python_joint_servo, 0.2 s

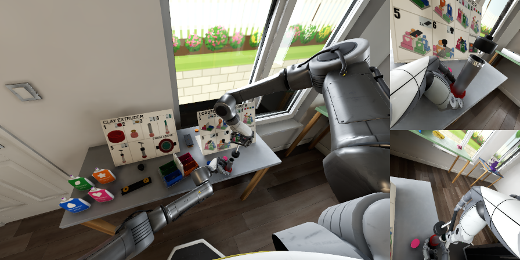R joints 94 60 -116 94 -80 91 -6, 515 -345 228, 0 -1 -100, -62 -79 0, 38, tips 12 12 134, 16 82 135, 7 49 67, -11 47 60. L joints 27 -6 -66 63 3 -16 89, 501 -311 16, -21 -80 -57, -97 25 0, 26, tips 13 -19 134, 17 -74 135, 7 -48 68, -11 -47 60. Torso joints 841. Camera 137 -21 744, 70 -16 -69, -22 -98 0
right.servo_j([1.636, 1.041, -2.021, 1.636, -1.403, 1.585, -0.109])
right.gripper.move(0.038)
right.move_thumb(0.012, 0.012, 0.134)
right.move_index(0.016, 0.082, 0.135)
right.move_middle(0.007, 0.049, 0.067)
right.move_ring(-0.011, 0.047, 0.060)
left.servo_j([0.479, -0.096, -1.158, 1.099, 0.051, -0.278, 1.560])
left.gripper.move(0.026)
left.move_thumb(0.013, -0.019, 0.134)
left.move_index(0.017, -0.074, 0.135)
left.move_middle(0.007, -0.048, 0.068)
left.move_ring(-0.011, -0.047, 0.060)
torso.move(0.841)

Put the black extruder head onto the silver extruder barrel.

right.servo_j([1.677, 1.023, -2.031, 1.767, -1.542, 1.557, -0.223])
right.gripper.move(0.022)
right.move_thumb(0.013, 0.030, 0.132)
right.move_index(0.018, 0.065, 0.132)
right.move_middle(0.007, 0.049, 0.068)
right.move_ring(-0.011, 0.046, 0.060)
left.servo_j([0.478, -0.096, -1.158, 1.100, 0.049, -0.280, 1.560])
left.gripper.move(0.011)
left.move_thumb(0.015, -0.039, 0.131)
left.move_index(0.019, -0.055, 0.130)
left.move_middle(0.007, -0.048, 0.067)
